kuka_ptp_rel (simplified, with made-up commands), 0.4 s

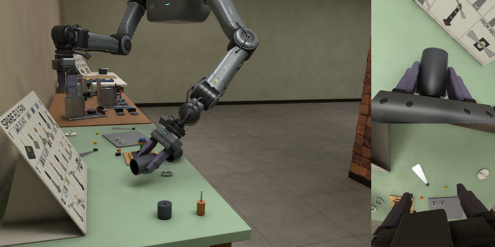R joints 29 -15 -24 68 0 -100 28, 541 22 259, 0 0 -100, 0 -100 0, 94. L joints -9 42 -12 68 -21 2 -122, 449 475 76, 69 -17 -71, 6 -96 29, 54. Torso joints 625. Base. Camera 960 1319 438, -60 -76 -23, -79 61 3

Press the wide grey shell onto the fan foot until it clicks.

R: PTP_REL {A1 0.03, A2 -0.03, A3 0.00, A4 -0.05, A5 0.01, A6 0.03, A7 0.01}
L: PTP_REL {A1 -8.28, A2 -5.10, A3 9.90, A4 11.15, A5 -3.48, A6 -7.35, A7 22.85}
L: GRIP(44.3)
